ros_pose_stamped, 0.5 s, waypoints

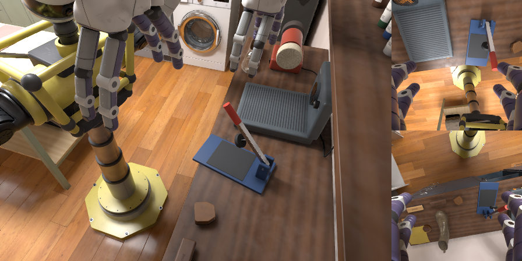R 548 -157 1414, 0 0 -100, -4 100 0, 202, tips 29 -117 235, 29 116 235, -29 116 235, -29 -116 235. L 658 268 1314, -1 -1 -100, 8 -100 1, 187, tips 29 106 235, 29 -106 235, -29 -106 235, -29 106 235. Camera 895 -463 1760, -36 56 -75, 84 54 0
right_pose: {position: {x: 0.5484, y: -0.1569, z: 1.4141}, orientation: {x: 0.022, y: -1.000, z: 0.000, w: 0.000}}
right_gripper: {position: 0.2017}
right_thumb: {thumb_x: 0.0295, thumb_y: -0.1166, thumb_z: 0.2347}
right_index: {index_x: 0.0295, index_y: 0.1163, index_z: 0.2347}
right_middle: {middle_x: -0.0295, middle_y: 0.1163, middle_z: 0.2347}
right_ring: {ring_x: -0.0295, ring_y: -0.1163, ring_z: 0.2347}
left_pose: {position: {x: 0.6580, y: 0.2682, z: 1.3141}, orientation: {x: 0.999, y: 0.041, z: -0.008, w: 0.003}}
left_gripper: {position: 0.1870}
left_thumb: {thumb_x: 0.0295, thumb_y: 0.1064, thumb_z: 0.2349}
left_index: {index_x: 0.0295, index_y: -0.1062, index_z: 0.2351}
left_middle: {middle_x: -0.0295, middle_y: -0.1062, middle_z: 0.2350}
left_ring: {ring_x: -0.0295, ring_y: 0.1062, ring_z: 0.2350}

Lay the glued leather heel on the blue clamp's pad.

right_pose: {position: {x: 0.5488, y: -0.1575, z: 1.4139}, orientation: {x: 0.022, y: -1.000, z: 0.000, w: 0.000}}
left_pose: {position: {x: 0.6524, y: 0.1952, z: 1.3000}, orientation: {x: 0.980, y: 0.189, z: -0.066, w: 0.012}}
left_gripper: {position: 0.1560}
left_thumb: {thumb_x: 0.0295, thumb_y: 0.0934, thumb_z: 0.2350}
left_index: {index_x: 0.0295, index_y: -0.0854, index_z: 0.2350}
left_middle: {middle_x: -0.0295, middle_y: -0.0854, middle_z: 0.2350}
left_ring: {ring_x: -0.0295, ring_y: 0.0854, ring_z: 0.2350}
